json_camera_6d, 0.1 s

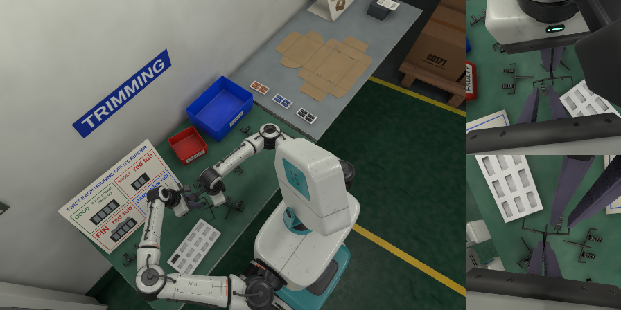R -69 207 1348, 4 48 88, -44 -78 45, 6. L -147 204 1328, 46 23 86, 45 78 -44, 23. Base. Camera 2141, -4 -47 -88
{"right": {"position": [-0.069, 0.207, 1.348], "rotation": [-0.896, 0.406, -0.178, -0.441, -0.778, 0.446], "gripper": 0.006}, "left": {"position": [-0.147, 0.204, 1.328], "rotation": [0.770, -0.585, -0.255, 0.445, 0.779, -0.442], "gripper": 0.023}, "base": [0.000, 0.000, 0.000]}

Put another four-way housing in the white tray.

{"right": {"position": [-0.069, 0.207, 1.348], "rotation": [-0.896, 0.406, -0.178, -0.441, -0.778, 0.447], "gripper": 0.000}, "left": {"position": [-0.141, 0.208, 1.341], "rotation": [0.762, -0.588, -0.272, 0.445, 0.780, -0.439], "gripper": 0.023}, "base": [0.000, 0.000, 0.000]}
